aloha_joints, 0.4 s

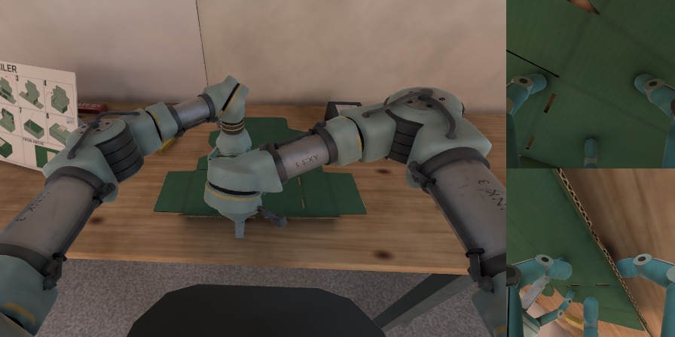R joints 93 6 -102 118 -156 109 138, 452 42 59, 50 1 -87, -45 86 -25, 51, tips 0 -31 133, 32 19 134, -28 16 133. L joints 82 11 -85 59 -134 109 -17, 609 72 17, -1 0 -100, 87 -49 -1, 113, tips 0 65 146, 56 -32 146, -56 -32 146. Torso joints 286. Base. Head 2 45. Camera 103 3 525, 71 2 -70, 3 -100 0
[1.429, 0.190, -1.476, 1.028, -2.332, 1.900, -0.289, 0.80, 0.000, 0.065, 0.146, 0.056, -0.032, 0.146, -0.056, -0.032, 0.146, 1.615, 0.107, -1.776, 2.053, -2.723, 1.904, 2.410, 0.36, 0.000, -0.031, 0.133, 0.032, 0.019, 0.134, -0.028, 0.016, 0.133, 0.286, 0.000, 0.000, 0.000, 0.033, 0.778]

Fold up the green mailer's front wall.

[1.393, 0.198, -1.472, 1.044, -2.346, 1.867, -0.260, 0.79, 0.000, 0.063, 0.147, 0.051, -0.033, 0.148, -0.060, -0.033, 0.147, 1.578, 0.351, -1.684, 2.057, -2.640, 1.731, 2.262, 0.24, 0.000, -0.031, 0.133, 0.023, 0.012, 0.131, -0.027, 0.015, 0.132, 0.286, 0.000, 0.000, 0.000, 0.032, 0.777]
